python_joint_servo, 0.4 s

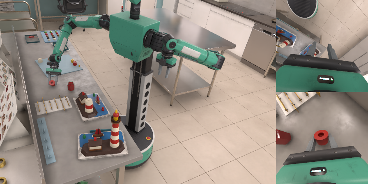R joints 31 77 -70 101 -87 17 -31, 513 -426 26, 51 41 -76, 61 -79 -1, 43. L joints 106 100 -78 134 -71 111 -143, 306 450 411, 0 -2 -100, 1 100 -2, 40. Torso joints 809. Base. Camera 1384 1017 1085, -68 -47 -56, -62 78 10
right.servo_j([0.543, 1.345, -1.226, 1.756, -1.514, 0.296, -0.539])
right.gripper.move(0.043)
left.servo_j([1.846, 1.745, -1.362, 2.346, -1.239, 1.931, -2.490])
left.gripper.move(0.040)
torso.move(0.809)
base.move(0.000, 0.000, 0.000)

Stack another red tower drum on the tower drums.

right.servo_j([0.618, 1.341, -1.222, 1.753, -1.578, 0.520, -0.525])
right.gripper.move(0.033)
